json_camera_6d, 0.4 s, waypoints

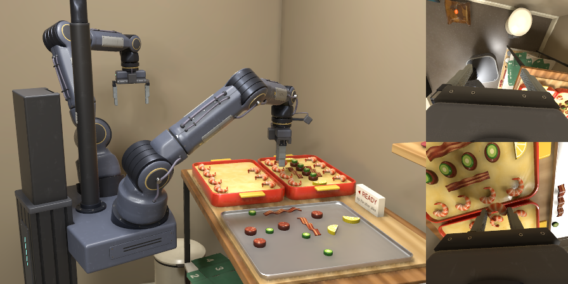R 230 64 1678, 0 97 25, 4 25 -97, 45. L -319 -159 1932, 0 97 26, 95 -8 30, 110. Base. Camera 601, 0 -97 -25
{"right": {"position": [0.230, 0.064, 1.678], "rotation": [0.999, -0.010, 0.043, 0.044, 0.252, -0.967], "gripper": 0.045}, "left": {"position": [-0.319, -0.159, 1.932], "rotation": [-0.315, -0.244, 0.917, 0.949, -0.078, 0.305], "gripper": 0.110}, "base": [0.000, 0.000, 0.000]}

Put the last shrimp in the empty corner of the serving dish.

{"right": {"position": [0.154, 0.045, 1.793], "rotation": [0.900, -0.113, 0.421, 0.436, 0.234, -0.869], "gripper": 0.044}, "left": {"position": [-0.319, -0.159, 1.932], "rotation": [-0.315, -0.244, 0.917, 0.949, -0.078, 0.305], "gripper": 0.110}, "base": [0.000, 0.000, 0.000]}
